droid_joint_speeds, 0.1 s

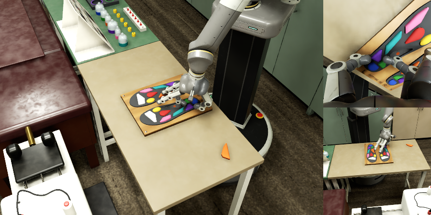R joints -29 48 -30 129 62 21 10, 447 -23 23, 0 -9 -100, 27 -96 9, 30, tips 0 -28 158, 30 124 158, 0 25 160, -30 122 159. Torso joints 819. Base. Camera 1303 375 986, -59 -37 -72, -52 85 -1

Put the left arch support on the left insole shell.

[-0.40, -0.10, -0.35, -0.02, -0.44, 0.32, 0.40, 0.84, 0.000, 0.000, 0.000, 0.000, 0.000, 0.000, 0.000, -0.010, -0.001, 0.000, 0.000, 0.000, -0.001, 0.000, 0.000, 0.00]
